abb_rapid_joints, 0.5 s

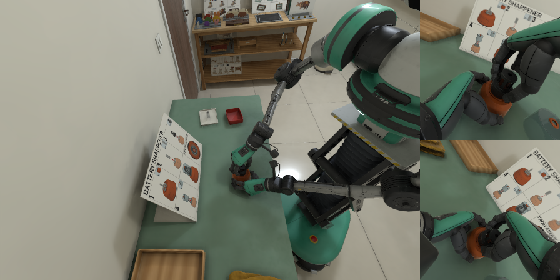R joints 10 43 -42 108 12 -57 47, 427 -180 77, 0 -1 -100, 100 8 0, 37, tips 16 20 124, 24 70 125, 6 72 125, -10 40 61, -21 40 55. L joints 11 -3 -45 60 -1 -7 74, 428 -174 22, 8 -82 -57, -100 -10 0, 79, tips 16 2 124, 24 -91 125, 6 -93 126, -10 -43 56, -22 -41 51. Torso joints 398. Base. Camera 666 231 860, -17 -63 -76, -92 37 -10
T_ROB_R: MoveAbsJ [10.4,43.5,-41.9,108.1,12.0,-57.4,46.6], vmax, fine, tool0;
T_ROB_R: g_MoveTo 36.6;
T_ROB_R: Set_thumb [15.7,19.6,124.1];
T_ROB_R: Set_index [23.9,70.3,125.0];
T_ROB_R: Set_middle [6.0,72.0,125.3];
T_ROB_R: Set_ring [-9.7,40.1,61.0];
T_ROB_R: Set_little [-20.7,39.6,55.2];
T_ROB_L: MoveAbsJ [11.4,-2.9,-45.2,60.4,-0.6,-7.4,74.4], vmax, fine, tool0;
T_ROB_L: g_MoveTo 79.3;
T_ROB_L: Set_thumb [15.7,2.1,124.4];
T_ROB_L: Set_index [24.5,-91.2,125.5];
T_ROB_L: Set_middle [6.4,-93.3,125.7];
T_ROB_L: Set_ring [-9.9,-42.8,56.0];
T_ROB_L: Set_little [-21.8,-41.3,50.9];
Set_torso [398.0];
Set_base [0.0,0.0,0.0];

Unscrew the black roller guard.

T_ROB_R: MoveAbsJ [31.3,55.2,-60.4,96.9,73.0,-37.9,-27.6], vmax, fine, tool0;
T_ROB_R: g_MoveTo 21.8;
T_ROB_R: Set_thumb [16.9,46.4,117.2];
T_ROB_R: Set_index [22.2,57.3,122.0];
T_ROB_R: Set_middle [5.5,57.9,120.8];
T_ROB_R: Set_ring [-9.7,40.6,57.6];
T_ROB_R: Set_little [-21.0,40.2,52.5];
T_ROB_L: MoveAbsJ [11.4,-2.9,-45.2,60.5,-0.6,-7.5,74.4], vmax, fine, tool0;
T_ROB_L: g_MoveTo 64.6;
T_ROB_L: Set_thumb [17.6,-42.3,119.5];
T_ROB_L: Set_index [22.3,-67.6,124.3];
T_ROB_L: Set_middle [6.1,-71.9,123.4];
T_ROB_L: Set_ring [-10.0,-43.1,55.9];
T_ROB_L: Set_little [-21.1,-40.5,51.6];
Set_base [0.0,-0.1,0.0];
